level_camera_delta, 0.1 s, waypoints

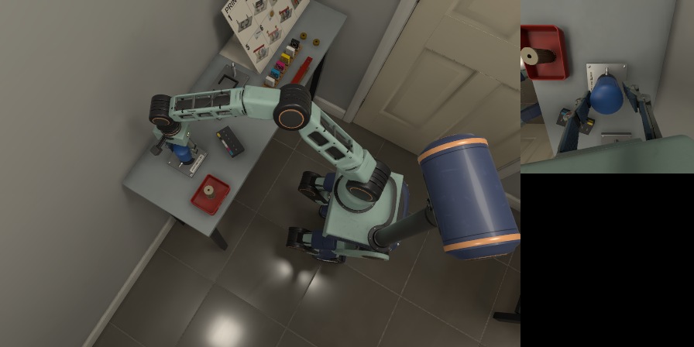R -263 1162 461, -1 100 -1, -97 0 26, 70. Base. Camera 1252, 0 95 31, 100 0 0

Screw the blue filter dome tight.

R499500501500401501500 B500500500
